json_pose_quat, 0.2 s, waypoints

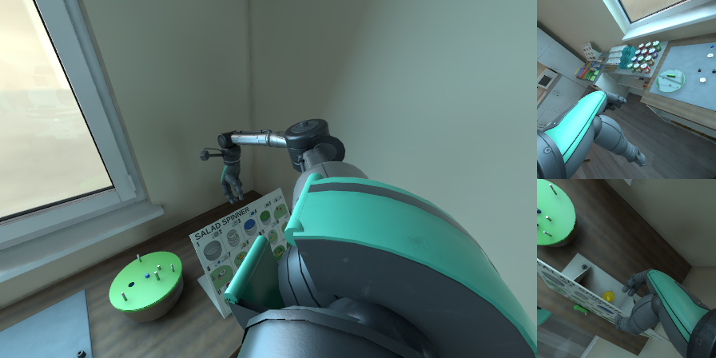R 365 -613 294, -56 25 -79, 72 -32 -61, 46, tips 15 16 124, 23 77 126, 6 77 125, -10 40 66, -21 39 59. L 389 428 431, 0 0 -100, -86 -51 0, 96, tips 15 12 123, 21 -106 124, 4 -106 125, -13 -107 122, -28 -104 102. Base. Head -69 28. Camera 38 -85 710, 31 -82 -48, -93 -36 1
{"right": {"position": [0.365, -0.613, 0.294], "rotation": [0.271, -0.793, -0.516, 0.175], "gripper": 0.046, "thumb": [0.015, 0.016, 0.124], "index": [0.023, 0.077, 0.126], "middle": [0.006, 0.077, 0.125], "ring": [-0.010, 0.040, 0.066], "little": [-0.021, 0.039, 0.059]}, "left": {"position": [0.389, 0.428, 0.431], "rotation": [0.002, 0.868, -0.497, 0.001], "gripper": 0.096, "thumb": [0.015, 0.012, 0.123], "index": [0.021, -0.106, 0.124], "middle": [0.004, -0.106, 0.125], "ring": [-0.013, -0.107, 0.122], "little": [-0.028, -0.104, 0.102]}, "base": [0.000, 0.000, 0.000], "head": [-1.204, 0.492]}

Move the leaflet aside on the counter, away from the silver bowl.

{"right": {"position": [0.352, -0.613, 0.283], "gripper": 0.047, "index": [0.024, 0.077, 0.126], "ring": [-0.010, 0.040, 0.065]}, "left": {"position": [0.389, 0.428, 0.432]}, "head": [-1.202, 0.492]}
